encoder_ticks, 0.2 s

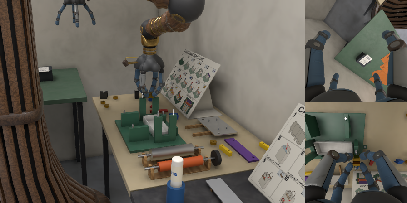R joints 38 72 -121 122 56 -75 47, 454 -74 151, 1 1 -100, 70 72 1, 31, tips 0 -25 178, 26 2 178, 2 25 178, -25 -1 178. L joints 14 93 100 130 -86 -80 -54, 204 661 382, 0 0 -100, 0 -100 0, 195, tips 0 110 179, 110 0 179, 0 -110 179, -110 0 179. Torso joints 544. Base. Camera 51 -1338 605, 30 89 -35, 95 -31 2
2485,2863,671,3433,2687,1196,2585,31,0,-25,178,26,2,178,2,25,178,-25,-1,178,2207,3109,3186,3528,1070,1134,1432,195,0,110,179,110,0,179,0,-110,179,-110,0,179,544,0,0,2048

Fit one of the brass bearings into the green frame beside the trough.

2486,2860,667,3428,2683,1198,2583,16,1,-16,174,15,-7,172,-6,15,173,-15,8,173,2207,3109,3186,3528,1070,1134,1432,195,0,110,179,110,0,179,0,-110,179,-110,0,179,544,0,0,2048
